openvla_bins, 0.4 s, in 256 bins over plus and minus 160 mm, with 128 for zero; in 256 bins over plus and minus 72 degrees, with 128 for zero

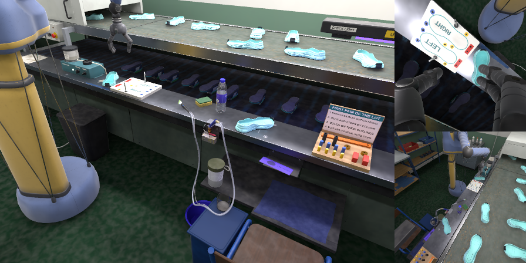R -528 -569 1833, -2 83 55, -100 1 -4, 79, tips 0 -51 177, 15 50 178, -15 50 178. Base. Camera 1562, 1 -83 -55

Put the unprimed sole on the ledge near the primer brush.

128 128 128 128 128 128 133 128 128 128 128 128 128 128 128 128 123 119 128
